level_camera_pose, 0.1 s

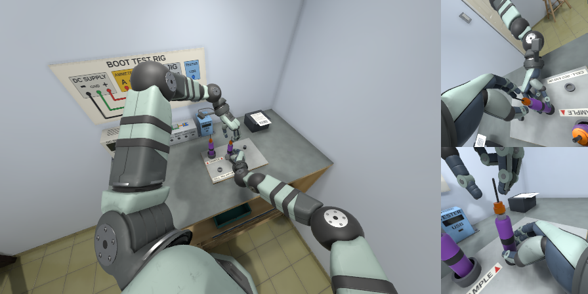R 46 567 472, -60 50 63, 72 0 69, 16, tips 13 25 104, 21 53 105, 4 54 105, -8 34 52. L 43 455 474, 0 100 0, -84 0 55, 27, tips 13 -19 105, 20 -59 106, 5 -59 105, -9 -34 55. Base. Head 39 47. Camera 611, 0 74 67, 100 0 0
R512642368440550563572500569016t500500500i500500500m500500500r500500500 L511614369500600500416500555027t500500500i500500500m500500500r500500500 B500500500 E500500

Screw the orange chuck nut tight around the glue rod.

R512642368440550563572501569001t502529487i497486495m500486494r500500498 L511618369500600500417500556020t500495499i500503499m500501500 E499500
